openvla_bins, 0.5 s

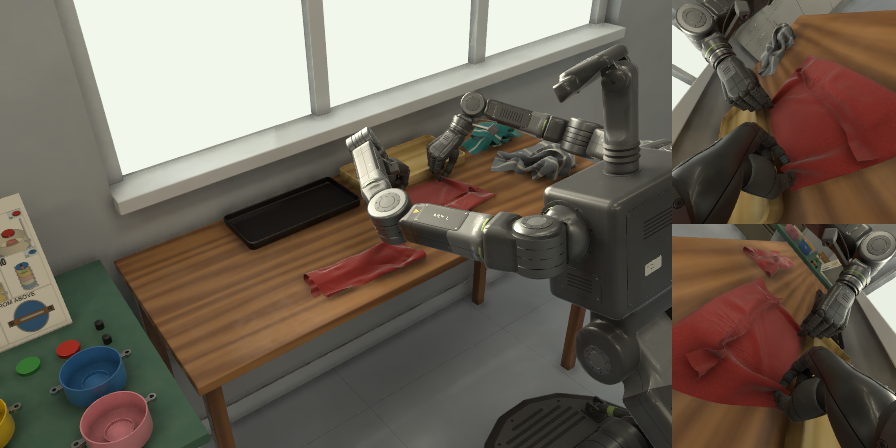R 309 -136 1850, 1 79 62, -84 34 -42, 0, tips 16 39 123, 17 55 123, 7 44 70, -10 40 62, -21 39 56. L 165 -80 1778, 1 79 62, -81 37 -46, 3, tips 15 -34 124, 16 -60 125, 6 -43 74, -9 -40 66, -22 -39 59. Base. Camera 937, -6 -83 -55

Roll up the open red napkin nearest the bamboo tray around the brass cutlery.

128 129 128 128 128 128 0 128 128 128 128 128 128 128 128 124 128 129 125 128 129 126 128 128 128 128 128 128 0 129 123 127 129 134 126 128 128 123 128 128 124 129 128 124 128 128 128
